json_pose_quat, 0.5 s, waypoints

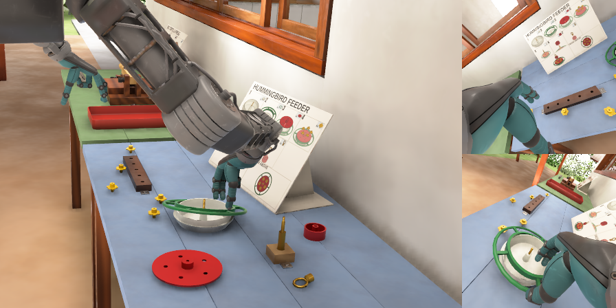R 441 -134 88, -15 -4 -99, 23 97 -8, 52, tips 15 13 124, 24 80 125, 6 80 125, -10 40 66. L 278 366 229, 0 0 -100, -100 0 0, 96, tips 15 12 123, 23 -106 124, 6 -106 125, -10 -41 66. Base. Camera -281 -1199 640, 54 78 -32, 83 -55 6
{"right": {"position": [0.441, -0.134, 0.088], "rotation": [0.071, -0.120, -0.990, 0.030], "gripper": 0.052, "thumb": [0.015, 0.013, 0.124], "index": [0.024, 0.080, 0.125], "middle": [0.006, 0.080, 0.125], "ring": [-0.010, 0.040, 0.066]}, "left": {"position": [0.278, 0.366, 0.229], "rotation": [0.000, 0.707, -0.707, 0.000], "gripper": 0.096, "thumb": [0.015, 0.012, 0.123], "index": [0.023, -0.106, 0.124], "middle": [0.006, -0.106, 0.125], "ring": [-0.010, -0.041, 0.066]}, "base": [0.000, 0.000, 0.000]}

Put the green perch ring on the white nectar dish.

{"right": {"position": [0.433, -0.134, 0.091], "rotation": [0.123, -0.174, -0.972, 0.094], "thumb": [0.015, 0.012, 0.124]}, "left": {"middle": [0.005, -0.106, 0.125], "ring": [-0.010, -0.040, 0.066]}}
